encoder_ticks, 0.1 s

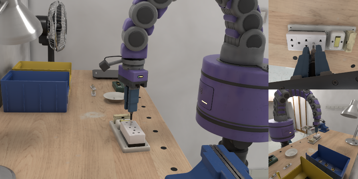R joints -1 13 -30 23 61 17 159, 483 216 115, -1 0 -100, 35 -94 0, 14. Torso joints 199. Base. Camera 617 1092 443, -15 -94 -29, -99 14 6
2042,2192,1707,2306,2740,2245,3858,14,199,0,0,2048

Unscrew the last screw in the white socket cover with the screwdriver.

2039,2195,1707,2307,2741,2241,3860,4,199,0,0,2048
